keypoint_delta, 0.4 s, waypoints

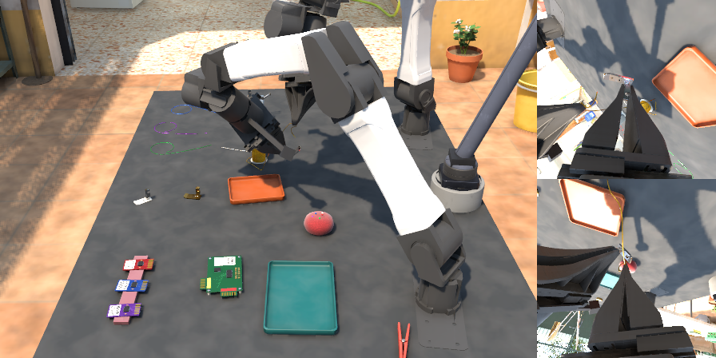R 40 517 1075, -6 89 -45, 83 29 47, 0. L 17 565 1031, 45 71 54, -74 64 -22, 7. Camera 1455, -1 52 85, 100 3 0

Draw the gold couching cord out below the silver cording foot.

R500500500500500500500500500 L502495509505496500498503497
